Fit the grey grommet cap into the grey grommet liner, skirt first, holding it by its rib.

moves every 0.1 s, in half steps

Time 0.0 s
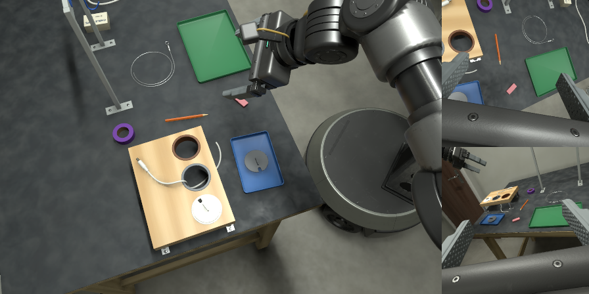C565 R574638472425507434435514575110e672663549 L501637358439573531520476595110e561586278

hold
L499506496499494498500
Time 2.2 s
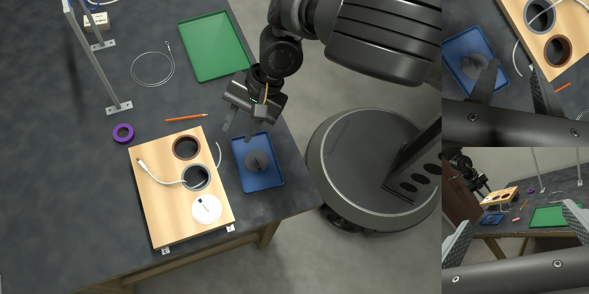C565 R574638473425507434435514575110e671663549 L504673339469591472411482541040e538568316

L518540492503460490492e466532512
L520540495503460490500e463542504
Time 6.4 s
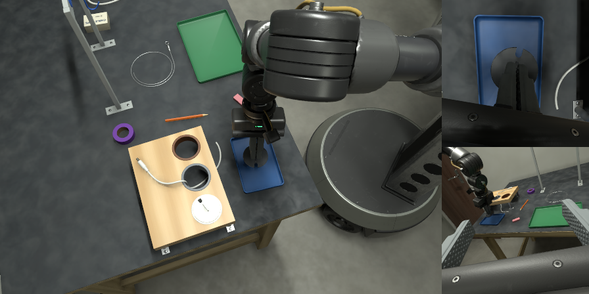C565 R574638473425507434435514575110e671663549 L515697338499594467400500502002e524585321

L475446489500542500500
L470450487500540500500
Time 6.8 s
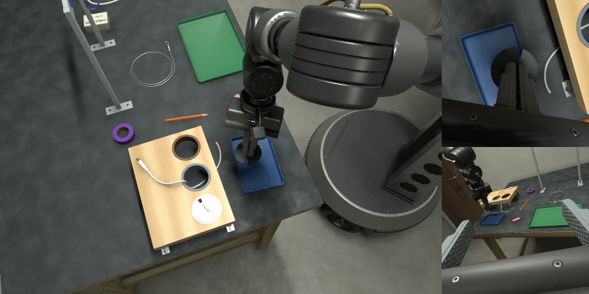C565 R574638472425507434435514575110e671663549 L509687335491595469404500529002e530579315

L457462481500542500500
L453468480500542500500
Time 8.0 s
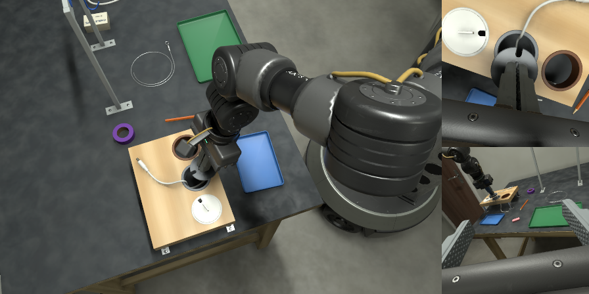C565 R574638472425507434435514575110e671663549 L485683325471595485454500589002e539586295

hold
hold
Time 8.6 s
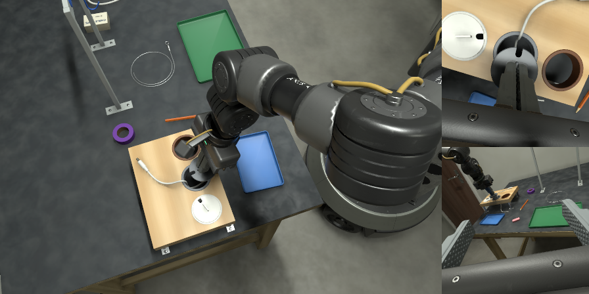C565 R574638472425507434435514575110e671663549 L484683324470594486457500590002e539588294

L480514490
L480516490
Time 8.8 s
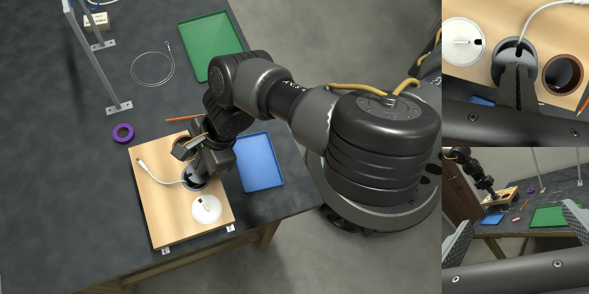C565 R574638472425507434435514575110e671663549 L482685323470594486458500591002e538589294

L485516493
L492516496
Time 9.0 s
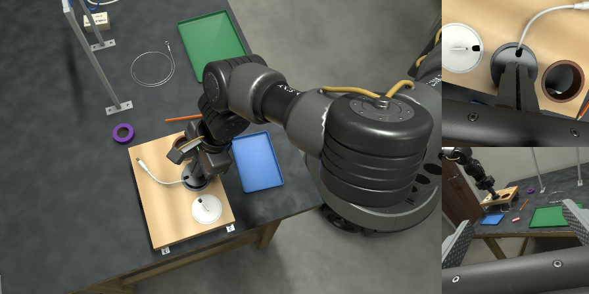C565 R574638472425507434435514575110e671663549 L481686323470594486458500591002e538590294

L497514499
L500512500
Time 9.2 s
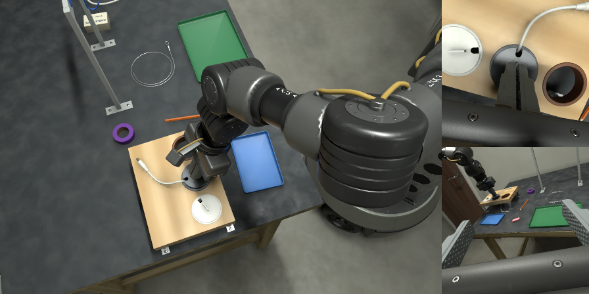C565 R574638472425507434435514575110e671663549 L480688323470594486458500591002e537591294

L500510500
L500510500
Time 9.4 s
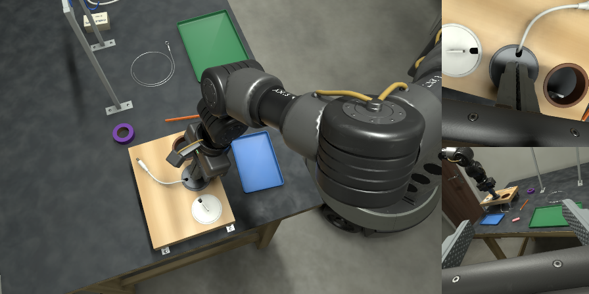C565 R574638472425507434435514575110e671663549 L480689322470594486458500591002e537591294

L500508500
L500508500
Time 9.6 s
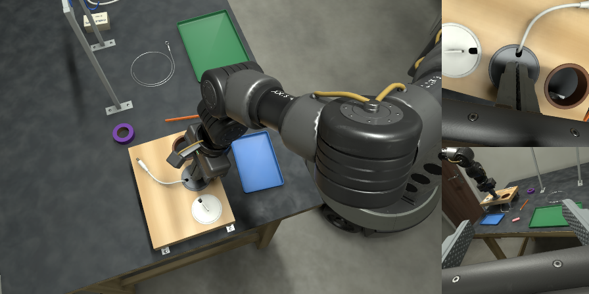C565 R574638472425507434435514575110e671663549 L480690322470594486458500591002e536592294

L500508500
L500510500
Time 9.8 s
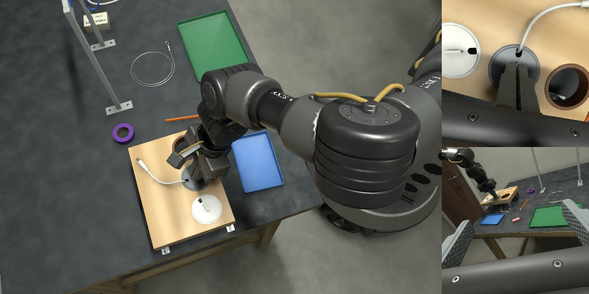C565 R574638472425507434435514575110e671663549 L480690322470594486458500591002e536592294

L500508500
hold
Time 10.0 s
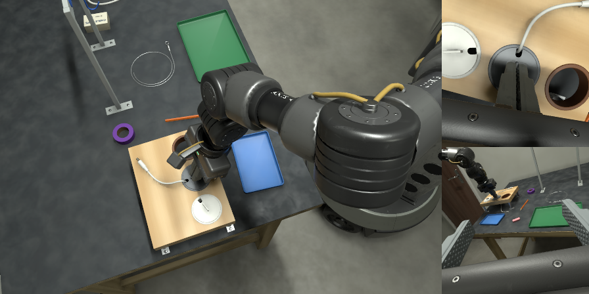C565 R574638473425507434435514575110e671663549 L480690323470594486458500591002e536592294

hold
L500504500
L500502500502500499514
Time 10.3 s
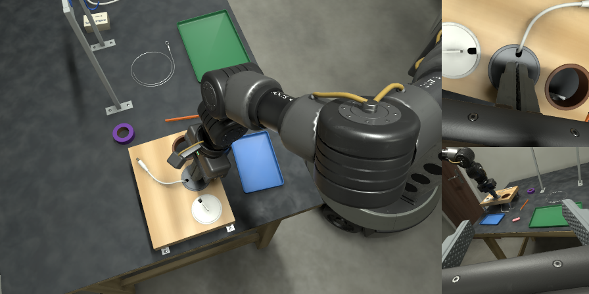C565 R574638472425507434435514575110e671663549 L480690323470594486458500591002e536592294

L500500500
hold
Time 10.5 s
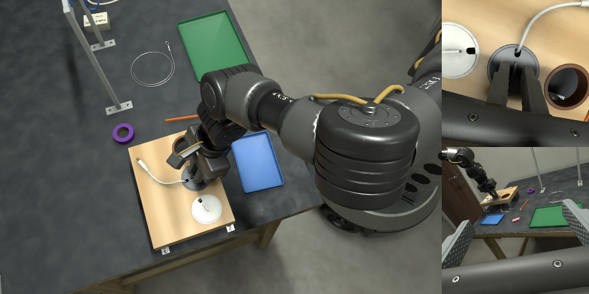C565 R574638473425507434435514575110e671663549 L480691323470594487458499591016e536593294

hold
L502498499500502500510
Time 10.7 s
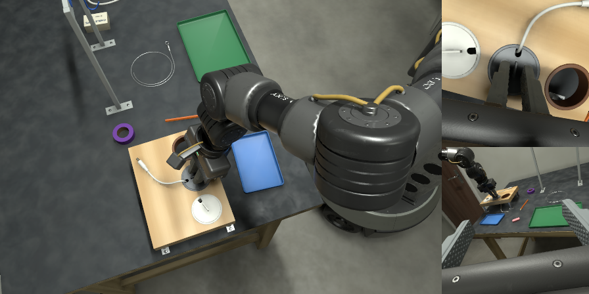C565 R574638472425507434435514575110e671663549 L480691323470594487458499591023e536593294

L505484502
L510468505500500500514
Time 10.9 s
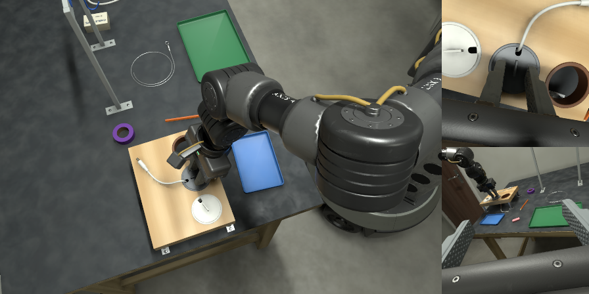C565 R574638472425507434435514575110e671663549 L481689323470594487458499591033e537592293

L517444507501500502500
L527426510503502501500
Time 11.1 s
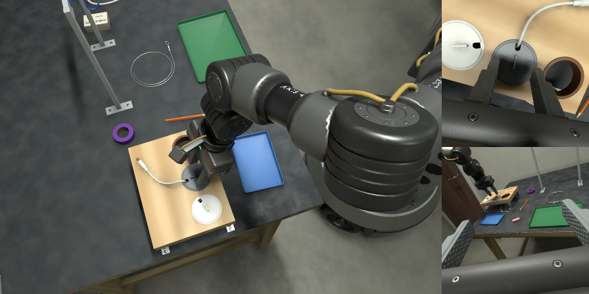C565 R574638472425507434435514575110e671663549 L483683323469594487458499591040e539590293

L533408510505502502500
L536398507508502504500
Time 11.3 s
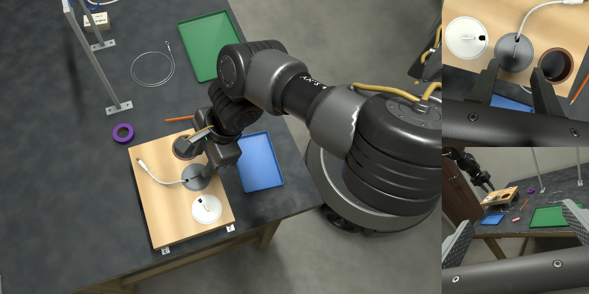C565 R574638472425507434435514575110e671663549 L485677324469594489459497591040e543586291

L534410505
L527430504505502502500
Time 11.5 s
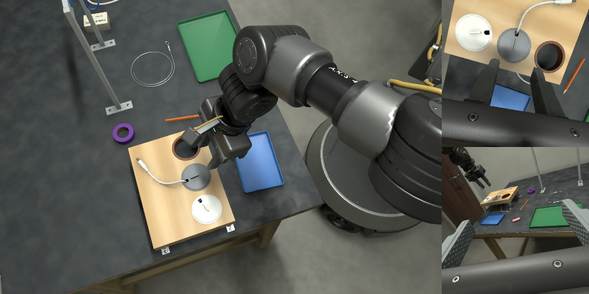C565 R574638472425507434435514575110e671663549 L489666325467594491460494591040e549582288

L514462504
hold
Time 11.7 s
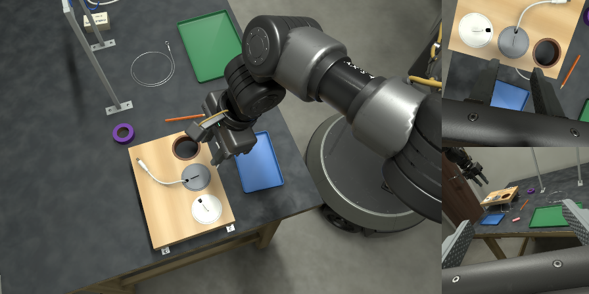C565 R574638473425507434435514575110e671663549 L490662325466594493460493592040e552580287

hold
hold
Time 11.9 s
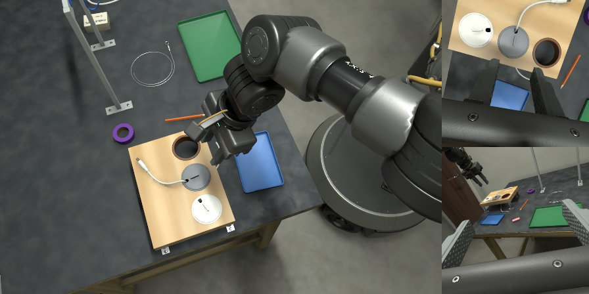C565 R574638472425507434435514575110e671663549 L490662325467594493460493591040e552580287

hold
hold
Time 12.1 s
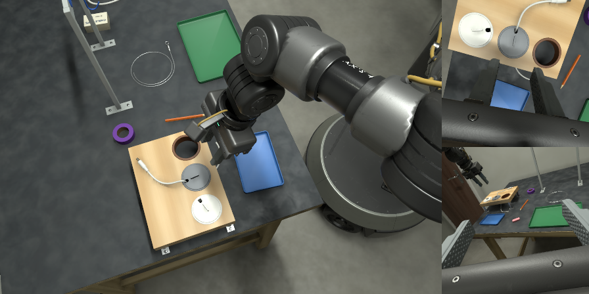C565 R574638472425507434435514575110e671663549 L490662325467594492460493591040e552580287

hold
hold
